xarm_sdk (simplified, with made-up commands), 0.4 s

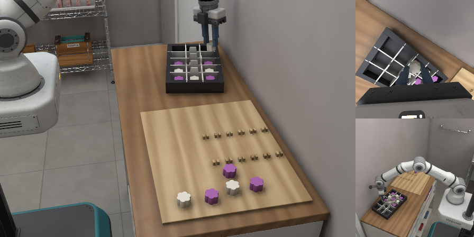R 696 223 108, 6 -10 -99, 56 -82 12, 31. Base. Camera 325 -1080 723, 15 80 -57, 98 -19 -1
arm.set_servo_cartesian([696.4, 222.6, 108.3, 173.0, 0.3, 34.1])
arm.set_gripper_position(242)
base.move(0.0, 0.0, 0.0)

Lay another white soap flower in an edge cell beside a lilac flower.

arm.set_servo_cartesian([696.8, 250.1, 97.5, 173.0, 0.3, 33.5])
arm.set_gripper_position(212)
base.move(0.1, 0.0, 0.0)
